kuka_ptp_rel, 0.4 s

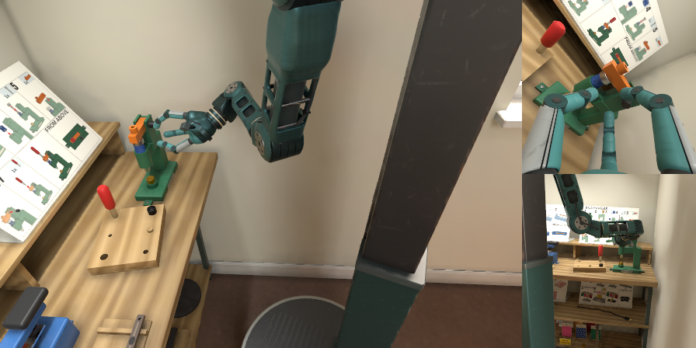R joints 43 10 82 61 -101 -15, 528 -123 1031, 92 28 -26, 37 -81 45, 39, tips 0 -28 153, 24 14 152, -24 14 153. Torso joints 841. Base. Camera -69 479 1543, 33 -69 -65, -91 -41 -4

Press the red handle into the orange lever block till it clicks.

PTP_REL {A1 -10.94, A2 -6.79, A3 15.45, A4 -0.28, A5 6.01, A6 40.50}
